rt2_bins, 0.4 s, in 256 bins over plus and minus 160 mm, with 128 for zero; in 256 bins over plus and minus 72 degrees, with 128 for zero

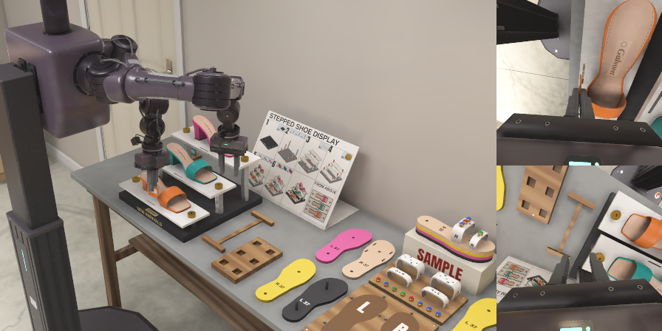R 406 -328 219, 0 0 -100, -51 86 0, 36. L 251 -115 128, -17 -13 -98, 98 0 -17, 2. Base. Camera -653 -1532 1106, 61 64 -48, 73 -69 1

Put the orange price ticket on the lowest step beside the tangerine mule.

0 128 128 128 128 128 128 173 128 128 114 128 128 128 255 128 128 128
